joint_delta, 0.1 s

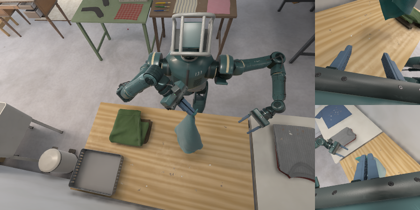R joints 110 18 -47 83 -83 89 -168, 442 24 1434, 35 71 -61, 90 -44 0, 4. L joints 96 114 -105 117 139 -53 -74, 342 372 1047, 48 -70 -52, -82 -57 1, 68. Torso joints 438. Base. Camera 705 -2 2035, -41 -17 -90, -15 98 -11

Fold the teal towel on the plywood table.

R500500500499501500498499 L502494496497505500496500
